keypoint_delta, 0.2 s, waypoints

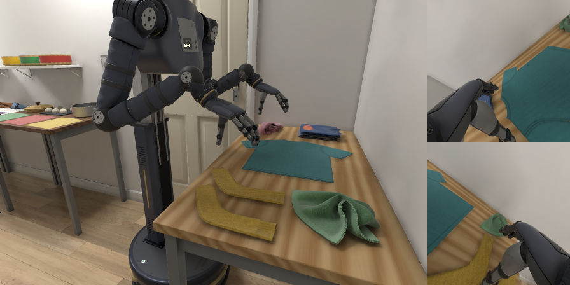R 63 219 654, 15 99 -8, 89 -17 -43, 96, tips 15 -12 123, 21 106 124, 4 106 125, -13 107 122, -28 104 102. L 266 219 1077, 15 98 -8, -89 17 43, 96, tips 15 12 123, 21 -106 124, 4 -106 125, -13 -107 122, -28 -104 102. Base. Camera 1172, -1 32 95, 100 2 0

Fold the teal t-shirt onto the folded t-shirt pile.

R500500500t500500500i500500500m500500500r500500500l500500500 L500500500 B500500524
